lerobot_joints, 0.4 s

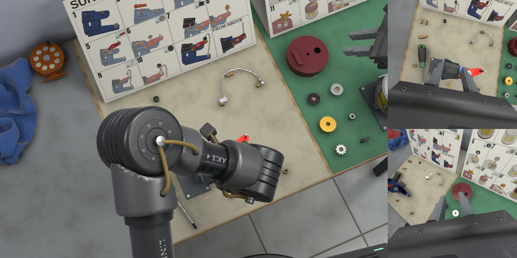R joints 112 67 -123 112 -31 4 -89, 569 -332 213, 50 50 -71, 71 -71 0, 30. L joints 115 -7 -118 125 -70 -19 41, 458 34 166, 50 1 -87, 1 -100 0, 42. Torso joints 737. Base. Camera 152 192 1372, 29 -10 -95, -36 -93 -1
{"right_j1.pos": 112.4, "right_j2.pos": 67.2, "right_j3.pos": -122.6, "right_j4.pos": 112.1, "right_j5.pos": -30.8, "right_j6.pos": 4.2, "right_j7.pos": -89.0, "right_grip.pos": 28, "left_j1.pos": 115.1, "left_j2.pos": -7.4, "left_j3.pos": -117.9, "left_j4.pos": 125.4, "left_j5.pos": -70.1, "left_j6.pos": -19.1, "left_j7.pos": 41.0, "left_grip.pos": 38, "t1.pos": 736.7, "forward.pos": 0.0, "left.pos": 0.0, "turn_left.pos": 0.0}

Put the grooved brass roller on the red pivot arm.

{"right_j1.pos": 112.5, "right_j2.pos": 67.2, "right_j3.pos": -122.6, "right_j4.pos": 111.9, "right_j5.pos": -30.8, "right_j6.pos": 4.4, "right_j7.pos": -89.0, "right_grip.pos": 28, "left_j1.pos": 115.0, "left_j2.pos": -5.9, "left_j3.pos": -116.9, "left_j4.pos": 139.9, "left_j5.pos": -68.1, "left_j6.pos": -29.9, "left_j7.pos": 32.8, "left_grip.pos": 28, "t1.pos": 735.7, "forward.pos": -0.1, "left.pos": 0.0, "turn_left.pos": 0.0}
